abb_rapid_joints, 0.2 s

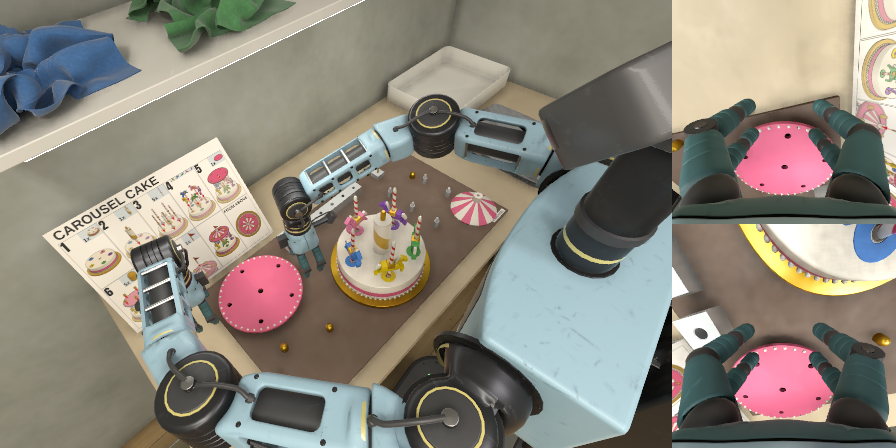R joints 91 -3 -111 62 -79 72 83, 502 52 927, 0 0 -100, -94 35 0, 60, tips 18 -38 131, 19 38 131, -19 38 131, -19 -38 131. L joints 81 37 -92 58 -92 79 1, 595 301 926, 0 0 -100, 94 -34 0, 59, tips 19 38 131, 19 -37 131, -19 -37 131, -19 37 131. Torso joints 760. Base. Camera 108 334 1664, 43 -44 -79, -76 -65 -6
T_ROB_R: MoveAbsJ [90.6,-3.3,-111.4,61.6,-79.1,71.6,83.3], vmax, fine, tool0;
T_ROB_R: g_MoveTo 59.7;
T_ROB_R: Set_thumb [18.5,-38.2,131.0];
T_ROB_R: Set_index [18.6,37.7,130.8];
T_ROB_R: Set_middle [-18.6,37.6,130.9];
T_ROB_R: Set_ring [-18.6,-37.6,131.1];
T_ROB_L: MoveAbsJ [80.5,37.2,-92.5,57.6,-92.1,78.8,0.7], vmax, fine, tool0;
T_ROB_L: g_MoveTo 58.9;
T_ROB_L: Set_thumb [18.6,37.7,131.1];
T_ROB_L: Set_index [18.6,-37.4,131.1];
T_ROB_L: Set_middle [-18.6,-37.4,131.1];
T_ROB_L: Set_ring [-18.6,37.4,131.1];
Set_torso [759.8];
Set_base [0.0,0.0,0.0];

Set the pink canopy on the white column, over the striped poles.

T_ROB_R: MoveAbsJ [90.4,-3.3,-111.5,61.6,-79.2,71.4,83.3], vmax, fine, tool0;
T_ROB_R: g_MoveTo 60.1;
T_ROB_R: Set_thumb [18.5,-38.4,131.0];
T_ROB_R: Set_index [18.6,38.0,130.9];
T_ROB_R: Set_middle [-18.6,38.0,130.7];
T_ROB_R: Set_ring [-18.6,-38.2,131.1];
T_ROB_L: MoveAbsJ [80.4,37.1,-92.5,57.5,-92.1,78.6,0.7], vmax, fine, tool0;
T_ROB_L: g_MoveTo 59.4;
T_ROB_L: Set_index [18.6,-37.8,131.1];
T_ROB_L: Set_middle [-18.6,-37.8,131.1];
T_ROB_L: Set_ring [-18.6,37.8,131.1];
Set_base [0.0,0.1,0.0];
